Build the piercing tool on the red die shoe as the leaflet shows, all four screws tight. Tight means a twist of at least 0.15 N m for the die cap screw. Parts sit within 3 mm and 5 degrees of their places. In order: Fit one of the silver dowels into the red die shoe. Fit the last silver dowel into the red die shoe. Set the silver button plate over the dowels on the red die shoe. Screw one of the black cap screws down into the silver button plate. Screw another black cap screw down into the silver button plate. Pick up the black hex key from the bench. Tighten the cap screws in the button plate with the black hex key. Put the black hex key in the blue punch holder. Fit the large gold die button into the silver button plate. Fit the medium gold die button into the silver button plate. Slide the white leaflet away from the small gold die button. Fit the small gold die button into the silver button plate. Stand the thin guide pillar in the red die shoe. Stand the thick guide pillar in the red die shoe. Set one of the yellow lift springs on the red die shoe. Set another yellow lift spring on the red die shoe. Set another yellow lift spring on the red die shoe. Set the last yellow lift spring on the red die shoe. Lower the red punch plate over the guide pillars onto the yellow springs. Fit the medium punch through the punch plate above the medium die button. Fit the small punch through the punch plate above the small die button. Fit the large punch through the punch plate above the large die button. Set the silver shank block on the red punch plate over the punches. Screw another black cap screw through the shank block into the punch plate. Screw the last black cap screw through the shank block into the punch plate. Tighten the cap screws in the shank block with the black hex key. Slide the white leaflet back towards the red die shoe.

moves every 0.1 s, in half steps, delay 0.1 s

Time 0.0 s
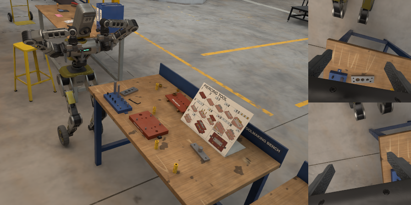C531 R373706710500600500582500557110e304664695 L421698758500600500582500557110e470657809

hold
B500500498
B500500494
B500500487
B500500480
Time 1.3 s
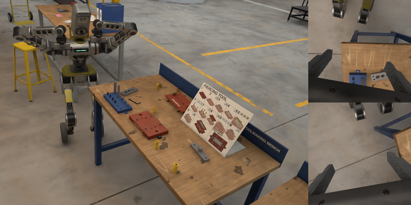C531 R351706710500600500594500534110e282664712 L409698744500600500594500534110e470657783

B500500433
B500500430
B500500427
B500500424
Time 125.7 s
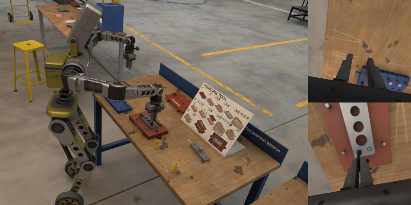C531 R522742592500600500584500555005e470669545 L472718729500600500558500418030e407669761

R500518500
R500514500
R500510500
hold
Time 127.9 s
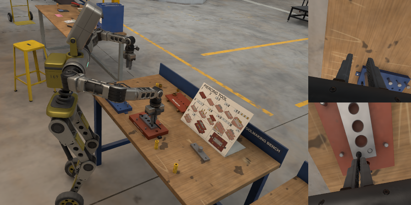C531 R523746591501600500584499554005e470671545 L472718729500600500558500418030e407669761

R503502496
R504502501
R503502505
R499502506
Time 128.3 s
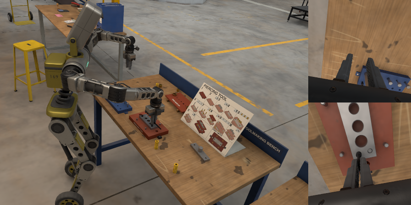C531 R523746591500600500584500555005e471672545 L472718729500600500558500418030e407668761

R497502506
R498502502
R500502500
hold
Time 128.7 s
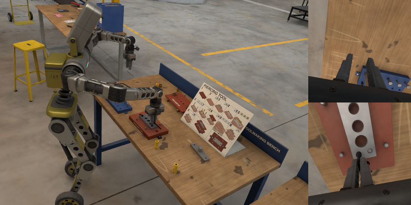C531 R523746591500600500584500554005e471671545 L472718729500600500558500418030e407669761

hold
R500502500500510500500
R498502500500520500500
R498502500500530500500
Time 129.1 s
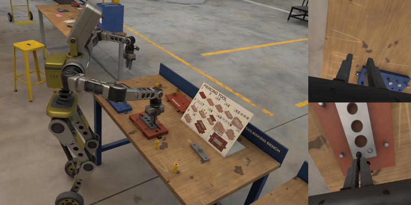C531 R523746591500600500587500550005e471672545 L472718729500600500558500418030e407669761

R498502500500536500500
R498502500500540500500
R500500500500496500500
hold
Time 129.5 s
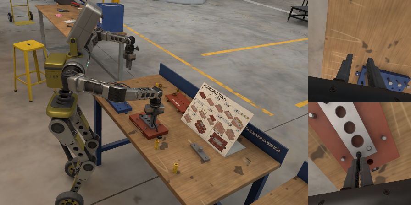C531 R522746591500600499595500530006e470671545 L472718729500600500558500418030e407668761

hold
hold
hold
R500500500500512500500
R500502500500524500500
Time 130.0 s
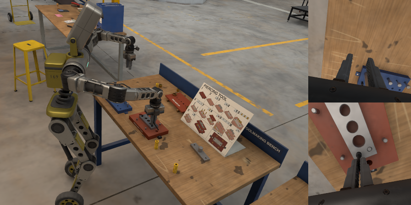C531 R522746591500600500593500537005e470672545 L472718729500600500558500418030e407669761

R500502500500528500500
R500502500500528500500
R500502500502520500500
hold
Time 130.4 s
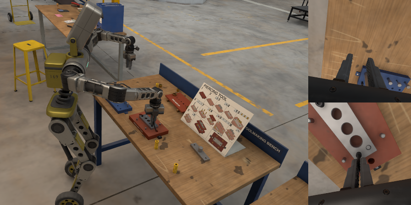C531 R522746591500600499598500519006e470672545 L472718729500600500558500418030e407668761

hold
R502500500500494498500
R502496500500486498500
R502494500500486500500
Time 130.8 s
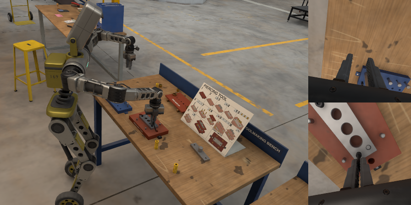C531 R522746591500600500598500521006e470672544 L472718729500600500558500418030e407669761

R502492500500488500500
R502494500500490500500
R500496500500492500500
hold
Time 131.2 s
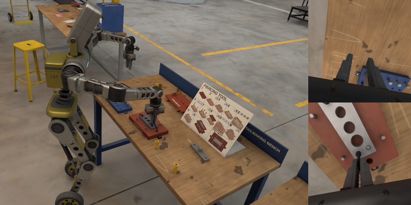C531 R522745591500600500595500530006e470671544 L472718729500600500558500418030e407669761

hold
hold
R498478502500498500500
R490458511502496500500
R462454537504494503500
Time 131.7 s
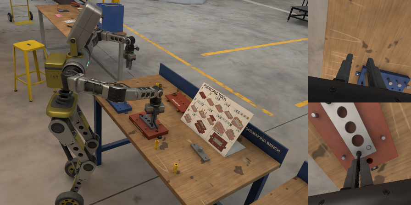C531 R522743591500600500595500531005e470670544 L472718729500600500558500418030e407669761

R435462563506492503500
R419480580506490503500e501476508
R413498588506490503500e507484519
R411506589504490503500
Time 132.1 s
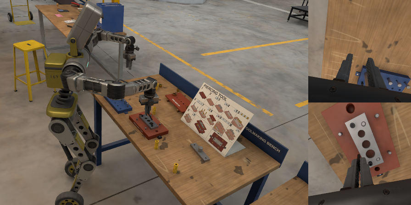C531 R510735604499600504593500537005e469665544 L472718729500600500558500418030e407669761

R409506589506490503500
R409506589506492503500
R411506589506492503500
R411506589506492503500
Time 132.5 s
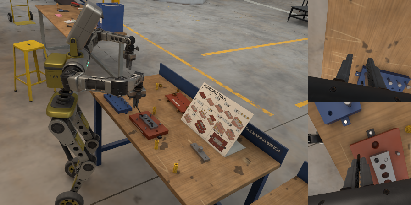C531 R490736623497600507590500544005e473665552 L472718729500600500558500418030e407669761

R411506587506492503500
R411508587506490503500e514498577
R414512586506490503500
R425524575505492505500
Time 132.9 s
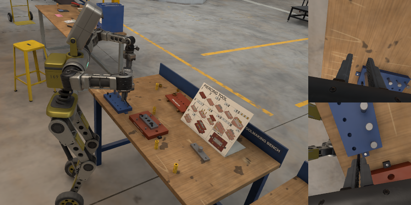C531 R470738643494599510587500550005e477665568 L472718729500600500558500418030e407669761

R440536559505492505500
R464542535504494503500
R486540514502496500500
R495526503
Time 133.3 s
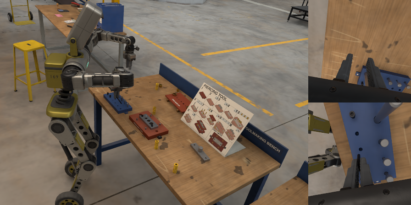C531 R456745656491599513584501555005e478670582 L472718729500600500558500418030e407669761

hold
hold
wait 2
R502500500
R502504502
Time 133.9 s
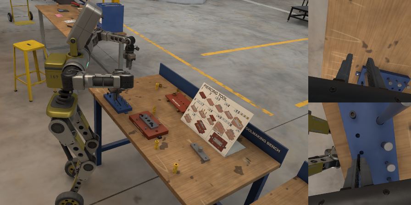C531 R456748657491599513583500555005e478672583 L472718729500600500558500418030e407669761

R503508505
R503508505
R504508503
R504508503500502500500
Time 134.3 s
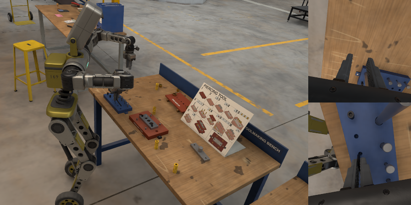C531 R456749658491599513583500555005e478673583 L472718729500600500558500418030e407669761

R502510502
R500510502
R500510500
R500510500
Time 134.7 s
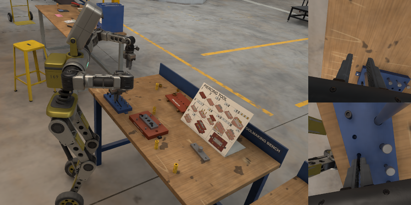C531 R457752658491599513584500555005e478674584 L472718729500600500558500418030e407669761

R500510500
R500508500
R500508502
R500506502
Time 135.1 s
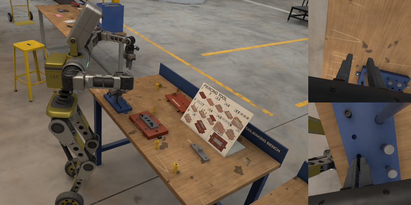C531 R457754658491599513584500554005e478676584 L472718729500600500558500418030e407669761

R500502502502500500517
hold
hold
hold
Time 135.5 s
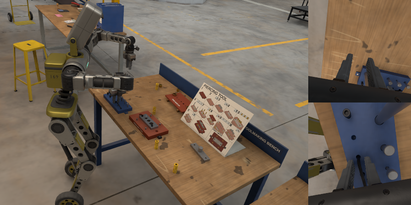C531 R457754658491599514584500554022e478676584 L472718729500600500558500418030e407669761

hold
hold
R500476498
R500452498
R500444500
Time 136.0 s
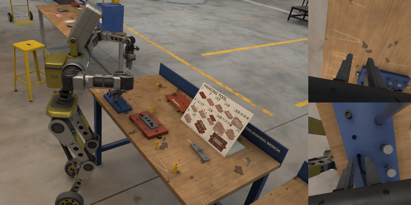C531 R457751658491599514584500554022e478675584 L472718729500600500558500418030e407669761

R498452500
R500472500
hold
hold
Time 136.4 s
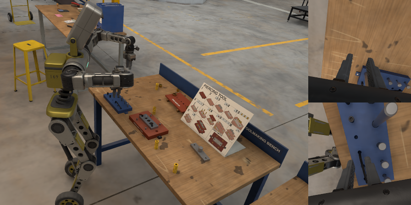C531 R457742658491599514584500554022e478670582 L472718729500600500558500418030e407669761

R500500500
B500500499
B500500493
B500500480
B500500466
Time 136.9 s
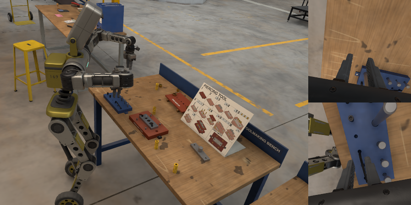C531 R457742657491599514585500553022e477670582 L473718727500600500556500417030e408669761

L502500498 B500500454
R500500498 L502500498 B500500444
B500500435
L500500498 B500500430
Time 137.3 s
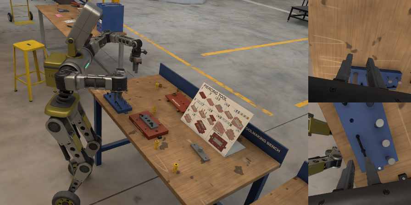C531 R460742646493599515592500540022e470670570 L487718713500600500543500410030e426669756

B500500428
B500500429
B500500433
B500500440
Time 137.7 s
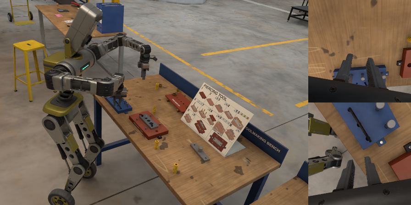C531 R462742629497599517598500518022e454670553 L503718688500600500522500402030e452668745

B500500448
B500500459
B500500472
L500500502 B500500486
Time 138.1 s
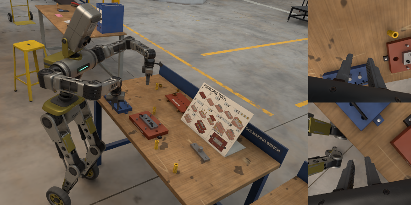C531 R460742618499599517600500504022e440670543 L510718670500600500507500400030e470668732

R500500502 L499500504
hold
hold
hold
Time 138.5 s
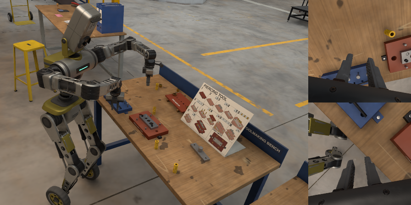C531 R460742617499599517600500502022e438670541 L510718669500600500506500400030e472669730

R499500496 L500498500500502500521
R493494479500506500500 L501484506500508500500
R487488453498514500500 L505472517500518500500
R478482420496522499500 L517482547500532500500
R470478392494528501500 L528502581500544500500
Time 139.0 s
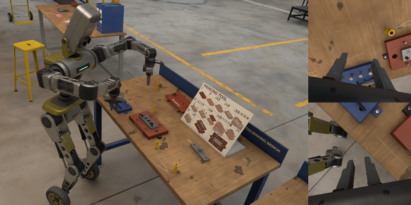C531 R459741612501599516600500497022e435668537 L511715671500600500499500400051e471668731

R466474379494532501500 L533524600500546500500
R465472375496534501500 L536540607500546500500
R464472371495534503500e389478422 L537546609500544498500
R464472371493534503500e383480435 L537546609502544498500
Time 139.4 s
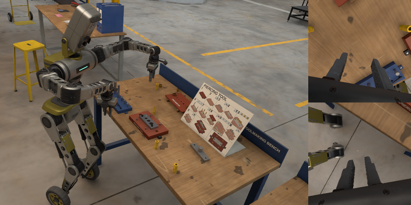C531 R452735586504599512596499473022e417663517 L518719692499600499466499406051e463673738

R463472373493534503500e379490446 L538546607502544500500
R463472373493534505500 L538548607500544500500
R464472371493534505500 L538548607500544498500
R464472371495534505500 L535548609502544498500
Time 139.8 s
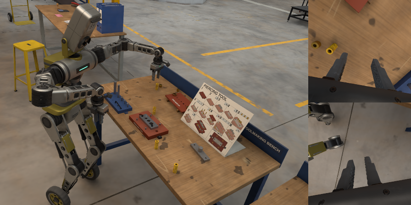C531 R444729558504600507586500449022e390661505 L526730716499600499437499422051e459676740

R463472373495534505500 L536550605502544498500
R463472373493534503500 L537552601500544498500
R465472375495534505500e427514503 L531556584500542498500
R468474382495530505500e446508506 L525558563500538498500
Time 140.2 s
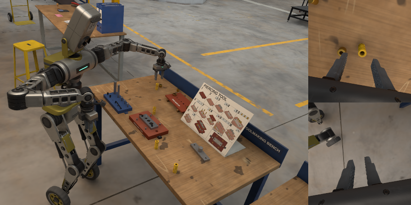C531 R435723530503600503570500429022e366666503 L534741739499600499415499447051e463676738

R474480409495522503500 L516552537500528498500
R483488441497516504500 L510542516502520498500
R493494470 L503524505
R498498489
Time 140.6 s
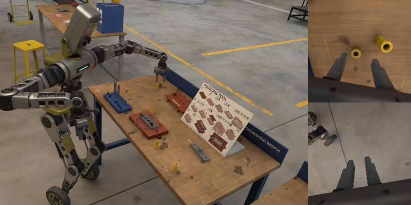C531 R429719510500600501556500417022e357667504 L537752749500600500405500467051e470677733

L500500498500500500500
hold
R502500500
L502500500
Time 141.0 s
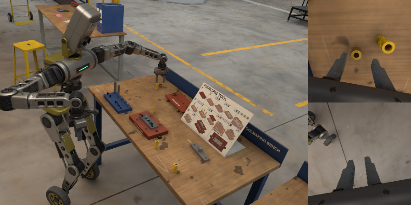C531 R429718509500600500555500417022e357668504 L537753749500600500405500469051e470678733

L504506503e513496494
L510518504
L512524504
L506528503
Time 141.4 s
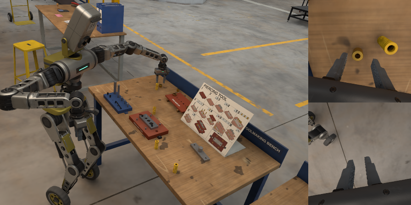C531 R429718509500600500555500417022e357667504 L538755749500600500405500469051e472678731

L500522500
L500510500
L500502500
hold
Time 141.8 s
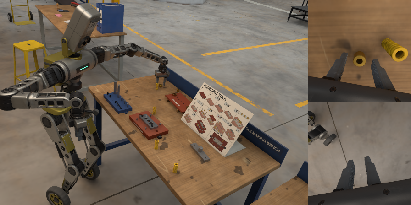C531 R429718509500600500555500417022e357667504 L539759750500600500405500468051e475680728

L500500500500500500460
L500500500500500500460
L500500500500500500470
hold
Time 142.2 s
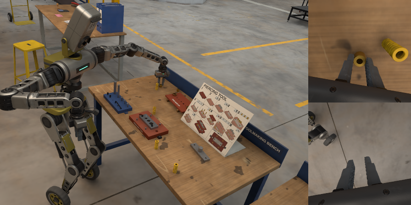C531 R429718509500600500555500417022e357667504 L539759750500600500405500469025e475680728

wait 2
L500476500
L500448498
L498416486
L495398469
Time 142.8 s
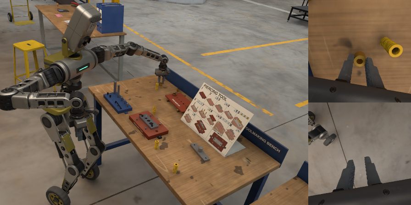C531 R429718509500600500555500417022e357667504 L539754749500600500405500469025e473678730

L492408438
L489428405
L486452382
L483472374
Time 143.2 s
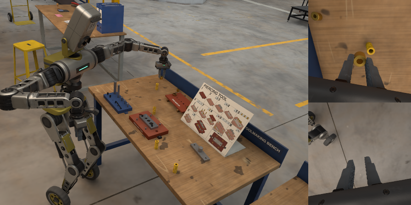C531 R429718509500600500555500417022e357667504 L538734736501600500405501469025e465674736

L484486372
L484494370
L484500370e530484474
L484502370e535480469
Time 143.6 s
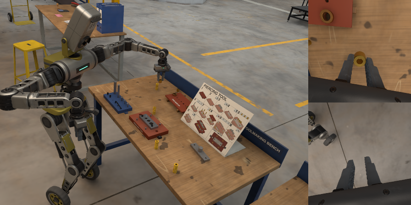C531 R429718509500600500555500417022e357667504 L534730708501600501405501468025e467673735

L484500370e543478460
L484498372
L484498370
L484500370
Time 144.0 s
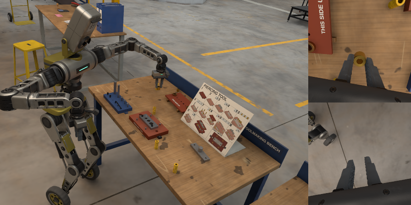C531 R429718509500600500555500417022e357668504 L530730679500600501405501469025e476668726

L484500372
L484500372
L484500372e545482410
L484498372e540486403
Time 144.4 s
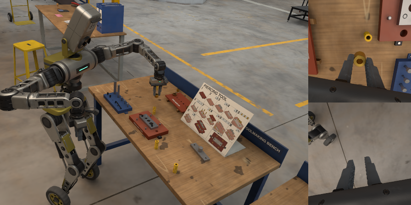C531 R429718509500600500555500417022e357668504 L527730650500600501405500468025e488665710

L483500374e532490400
L485506374e525496395
L487514378
L487526389
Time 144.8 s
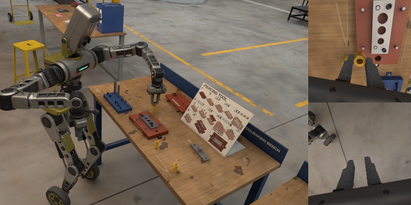C531 R429718509500600500555500417022e357667504 L523730622500600500405500468025e495663687

L489542413
L492554438
L497554467498500500500
L500548488
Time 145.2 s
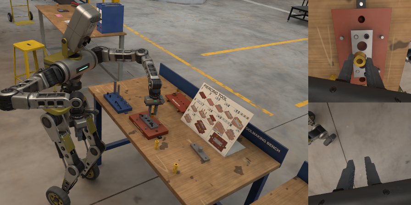C531 R429718509500600500555500417022e357667504 L520739602500600501405500468025e496668668

L500528498
hold
hold
hold
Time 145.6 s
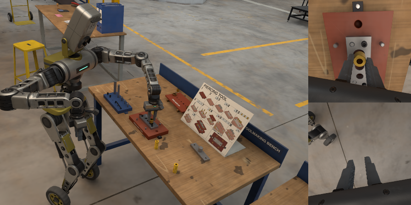C531 R429718509500600500555500417022e357667504 L520746600500600500405500468025e496672666

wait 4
L502502500
L502506500
L500508500502500500500
L500510502
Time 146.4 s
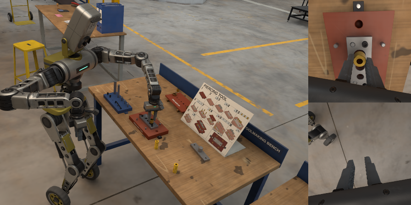C531 R429718509500600500555500417022e357667504 L520747600500600500405500468025e496672666

L500510502
L500510500
L500510498
L500510498
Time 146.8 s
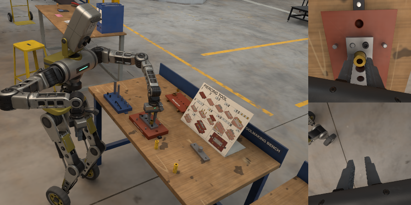C531 R429718509500600500555500417022e357667504 L520749600500600501405500468025e496673665

L500510500
L500508500
L500508500
L500510500
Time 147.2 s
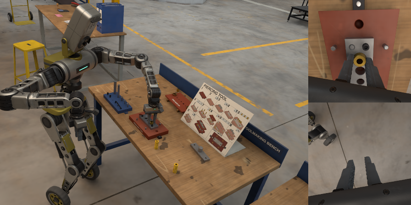C531 R429718509500600500555500417022e357667504 L520751600500600501405500468025e496674664

L500508500
hold
L500504500502500500512
hold
